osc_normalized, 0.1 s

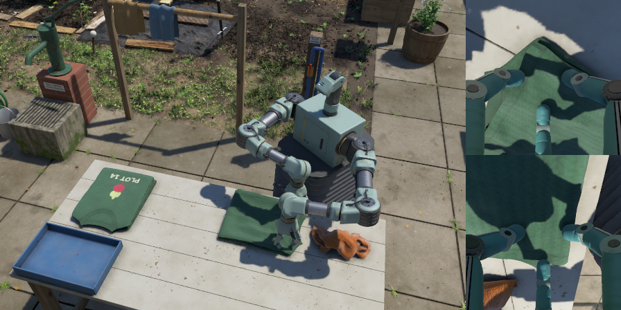R 335 142 42, 0 0 -100, -99 -14 0, 50, tips 0 -33 147, 28 16 147, -28 17 147. L 495 262 42, 1 0 -100, 99 14 1, 50, tips 0 33 146, 28 -16 147, -29 -17 147. Base. Camera 1313 986 1523, -44 -59 -68, -80 60 1

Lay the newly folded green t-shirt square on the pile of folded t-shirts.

[0.001, -0.001, -0.022, 0.000, 0.000, 0.000, 0.31, 0.000, 0.000, 0.000, 0.000, 0.000, 0.000, 0.000, 0.000, 0.000, -0.002, -0.002, -0.026, 0.000, 0.000, 0.000, 0.30, 0.000, 0.000, 0.000, 0.000, 0.000, 0.000, 0.000, 0.000, 0.000, 0.000, 0.000, 0.000]
